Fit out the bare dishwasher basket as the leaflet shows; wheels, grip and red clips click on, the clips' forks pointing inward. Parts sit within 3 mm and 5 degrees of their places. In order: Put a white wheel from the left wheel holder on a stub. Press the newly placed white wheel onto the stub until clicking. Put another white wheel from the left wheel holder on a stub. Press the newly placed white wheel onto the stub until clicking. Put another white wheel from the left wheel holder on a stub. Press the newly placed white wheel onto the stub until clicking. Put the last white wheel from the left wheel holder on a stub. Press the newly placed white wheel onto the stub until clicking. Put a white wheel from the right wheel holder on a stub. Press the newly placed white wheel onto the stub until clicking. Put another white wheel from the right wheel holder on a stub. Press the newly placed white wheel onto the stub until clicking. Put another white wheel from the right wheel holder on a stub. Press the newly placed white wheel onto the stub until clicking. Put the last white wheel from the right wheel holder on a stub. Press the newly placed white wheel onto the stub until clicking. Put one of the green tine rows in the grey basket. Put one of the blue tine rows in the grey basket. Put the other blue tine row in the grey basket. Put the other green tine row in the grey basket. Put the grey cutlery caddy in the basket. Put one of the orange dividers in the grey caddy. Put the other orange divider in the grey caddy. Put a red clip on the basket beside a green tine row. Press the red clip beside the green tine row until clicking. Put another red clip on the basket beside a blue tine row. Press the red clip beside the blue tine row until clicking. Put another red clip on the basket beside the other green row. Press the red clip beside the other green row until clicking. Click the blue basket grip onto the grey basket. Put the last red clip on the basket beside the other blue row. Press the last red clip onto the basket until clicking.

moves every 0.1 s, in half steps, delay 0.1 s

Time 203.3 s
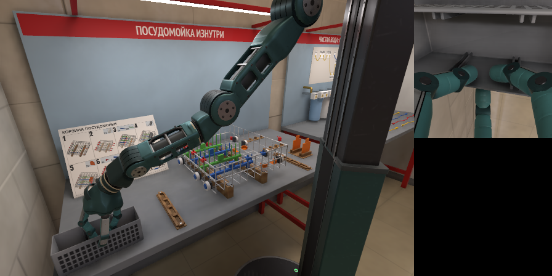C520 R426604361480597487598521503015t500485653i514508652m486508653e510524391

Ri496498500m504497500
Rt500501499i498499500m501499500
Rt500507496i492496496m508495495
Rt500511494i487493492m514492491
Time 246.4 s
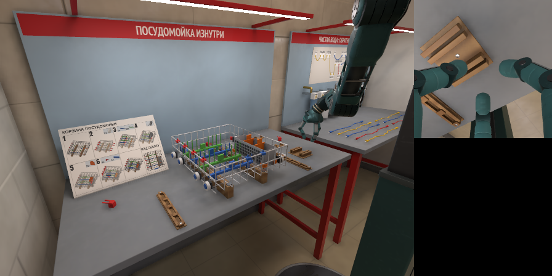C520 R645597522500600500582500442042t500471653i525515653m474515653e634537452

B548499500
B556499500
B562499503
B565499506
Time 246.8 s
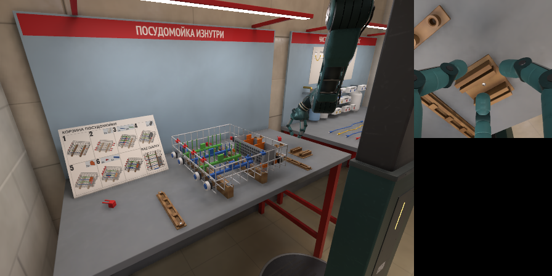C520 R632598543500600499582500443042t500471653i525515653m474515653e623537472

B565499506
B562500507
B555500507
B547500505
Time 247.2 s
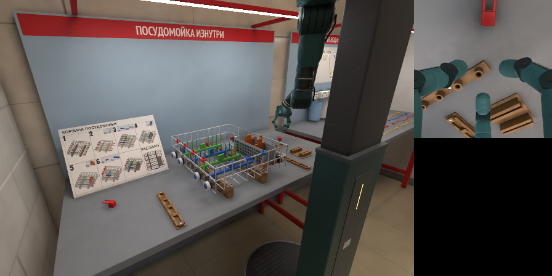C520 R618598567500600499583499444042t500471653i525515653m474515653e610537495

B535499503
B523499503
hold
hold
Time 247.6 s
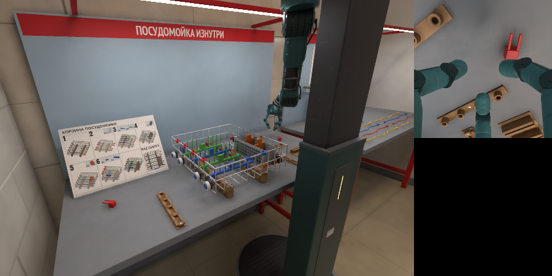C520 R612598576500600499583499445042t500471653i525515653m474515653e604537505

hold
hold
hold
hold
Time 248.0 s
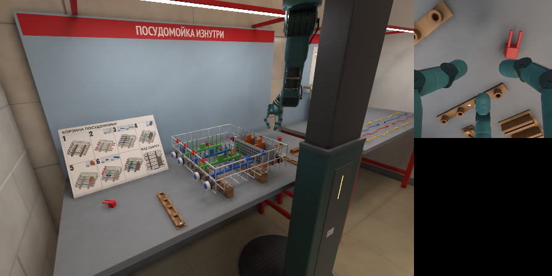C520 R612597575500600500584500445042t500471653i525515653m474515653e604537504

hold
hold
hold
R529516492500504500500 B500500500
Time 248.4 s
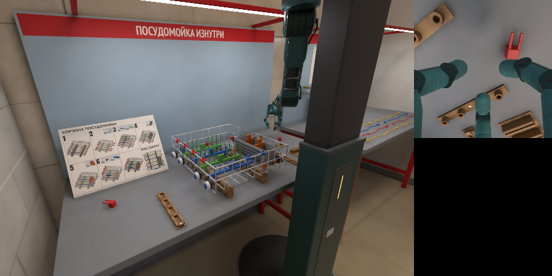C520 R612597575500600499584500445042t500471653i525515653m474515653e604537504

R554532488500506500500
R561536486502508501500
R554530488503506500500
R532518491501504498500
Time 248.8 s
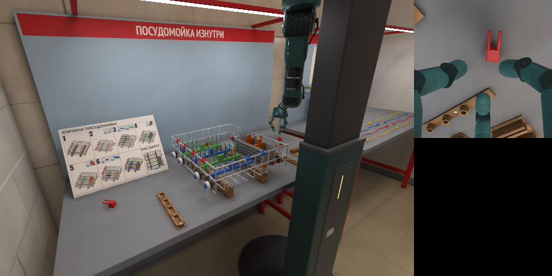C520 R623604573500600500581500441042t500471653i525515653m474515653e609537504

hold
R500500500
hold
hold
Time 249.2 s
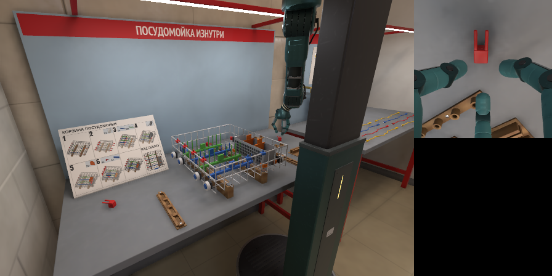C520 R625605572500600500580500440042t500471653i525515653m474515653e609536504

R498520499500502500500
R498540496500504500500
R498546496
R498538499
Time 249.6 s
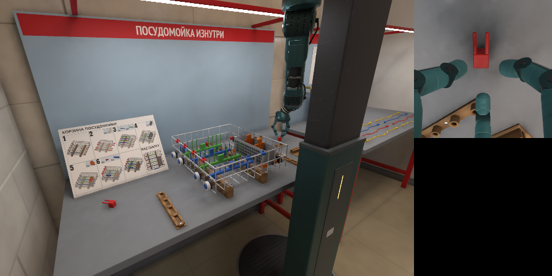C520 R625611572500600500579500439042t500471653i525515653m474515653e610536504

R498530499
R500522500
hold
R500502500
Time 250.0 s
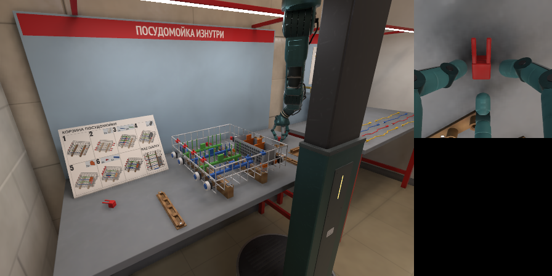C520 R625616572500600500579500439042t500471653i525515653m474515653e610535506

hold
Rt500507500i495497500m505497500
Rt500513500i490494500m510494500
Rt500513500i489494500m511494500
Rt500507500i491495500m510494500
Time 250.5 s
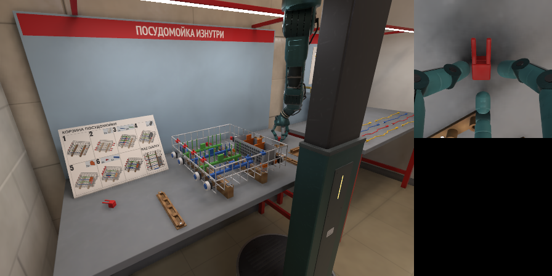C520 R624616572500600500579500439028t500480653i520511653m480512653e610535506

Rt500502499i499500499m505497499
Rt500505497i495497497m503498498
Rt500510495i490494494m506496495
Rt500513494i484491492m510494493
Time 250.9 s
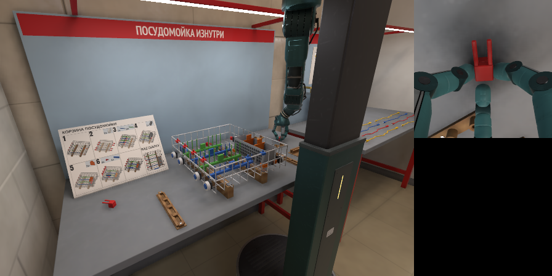C520 R624616572500600500579500439018t500483653i518510653m488507652e610535506

R500496500
R500492500
R500486500m502499499
R500482500
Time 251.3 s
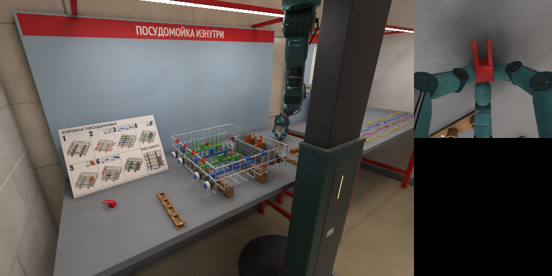C520 R624615572500600500579500439012t500484652i517510653m494503647e610536505

R500478500
R500476500
R500482500
R500492500
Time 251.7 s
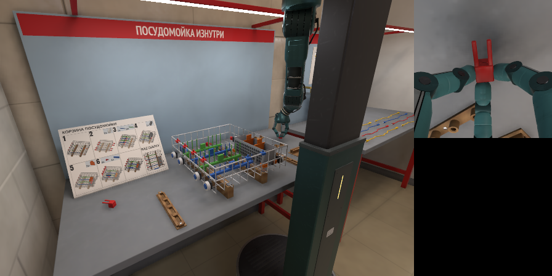C520 R624610572500600500579500439012t500484652i517510653m494503647e609536504

R500498500
hold
hold
R482498501500488500500
R463496502503474500500
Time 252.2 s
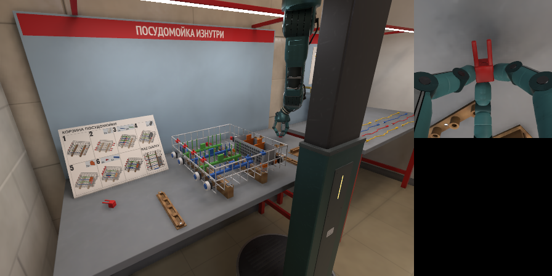C520 R623610572500600500581500441012t500484652i517510653m494503647e609536504

R450494503504464498500
R448494503504460498500
R445494503504460498500
R445494503504460498500
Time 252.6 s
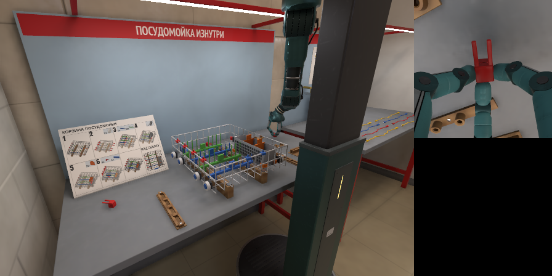C520 R613608573502600504594500466012t500484652i517510653m494503647e605537504

R446494502504460498500
R446494502504460498500i485491492m503499499
R445492503504462498500
R445492503502462497500
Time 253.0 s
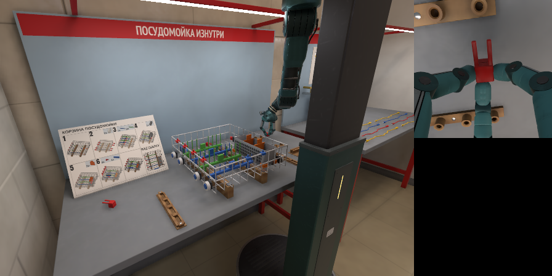C520 R601607573502600507600498494012t500484652i517510653m494503647e601537505

R445492503502462497500
R444494501504460498500i485490492m503500498
R444492501506460499500i485490492m503500498
R446492502504462498500i485490492m503500498
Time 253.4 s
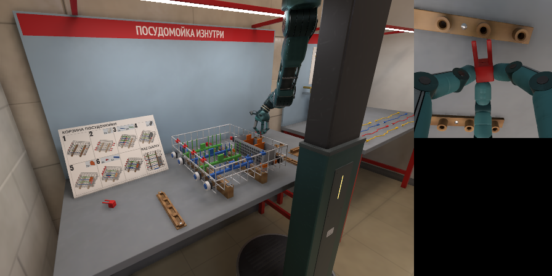C520 R589606574502599511597496523012t500484652i517510653m494503647e596537507

R446492502504462498500i485490492m503500498
R444492501504460498500i485490492m503500499
R444492501504460498500i485490492m503500499
R444492501504462498500i485490492m503500499
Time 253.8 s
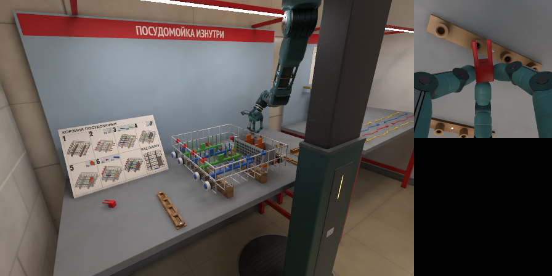C520 R578604574500599514587493549012t500484652i517510653m494503647e592536510

R444492501504462498500t501511495i485490492m504500498
R444492501505462496500t501511495i485490492m504500498
R446492499505460496500t501511495i485490492m504500498
R446492499504462498500t501511495i485490492m503500498
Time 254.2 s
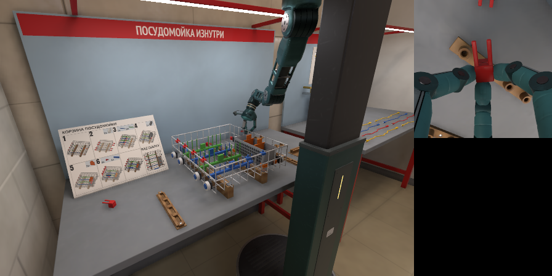C520 R566602574498598517569489571012t500484652i517510653m494503647e586534512

R446492499506462499500i485490492m503500499
R446492499507460498500t501511495i485490492m503500499
R445492496505460496500t501511495i485490492m503500499
R445490496505462496500t501511495i485490492m504500498
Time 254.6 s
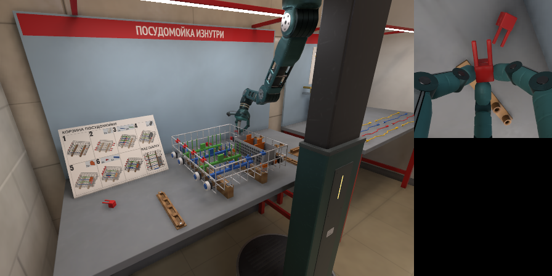C520 R554601574494598520546484587012t500484652i517510653m494503647e580532514

R448490496507462498500t501511495i485490492m504500498
R448492493507462498500t501511495i485490492m504500498
R446492495507462498500t501511496i485490492m503500499
R446492495507462498500t501511496i485490492m503500499
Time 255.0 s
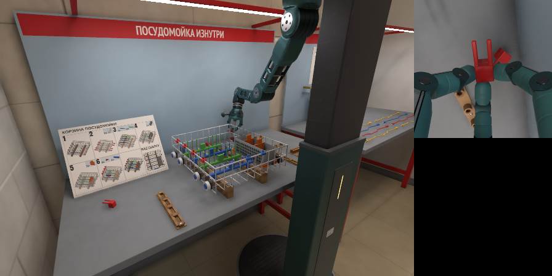C520 R543599573490597523520479596012t500484652i517510653m494503647e574530515

R449492491507460498500t501511495i485490492m503500499
R448490489507460498500t501511495i485490492m504500498
R450490487507462498500t501511495i485490492m504500498
R449492484507462498500t501511495i485490492m504500498
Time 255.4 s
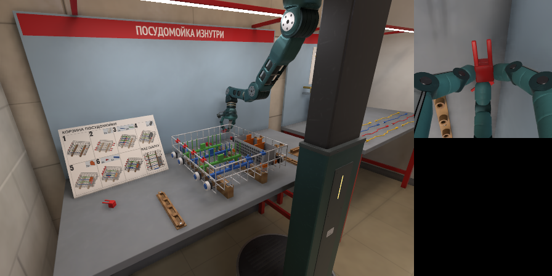C520 R532597571485596525491474596012t500484653i517510653m494503647e567528515

R450494483505462496500t501511495i485490492m504501499
R450492480505460496500t501511495i486489492m503501499
R451492478507460498500t501511495i486489492m503501499
R453494477507462498500t501511495i486489492m504501498
